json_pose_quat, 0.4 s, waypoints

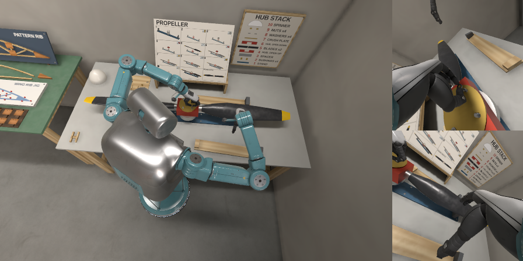R 451 -289 293, 0 0 -100, 97 26 0, 96, tips 15 -22 118, 21 115 118, 4 117 120. L 455 15 201, -1 0 -100, -50 87 1, 3, tips 18 -33 107, 18 -59 108, 7 -44 66. Base. Camera -155 -367 1199, 42 23 -88, 55 -83 4
{"right": {"position": [0.451, -0.289, 0.293], "rotation": [0.000, -0.608, -0.794, -0.001], "gripper": 0.096, "thumb": [0.015, -0.022, 0.118], "index": [0.021, 0.115, 0.118], "middle": [0.004, 0.117, 0.120]}, "left": {"position": [0.455, 0.015, 0.201], "rotation": [0.002, 0.258, -0.966, -0.002], "gripper": 0.003, "thumb": [0.018, -0.033, 0.107], "index": [0.018, -0.059, 0.108], "middle": [0.007, -0.044, 0.066]}, "base": [0.000, 0.000, 0.000]}

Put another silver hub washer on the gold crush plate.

{"right": {"rotation": [-0.002, -0.609, -0.794, -0.003], "thumb": [0.015, -0.023, 0.118], "middle": [0.004, 0.117, 0.119]}, "left": {"position": [0.457, 0.016, 0.189], "gripper": 0.000, "thumb": [0.018, -0.034, 0.105], "index": [0.018, -0.056, 0.106]}}
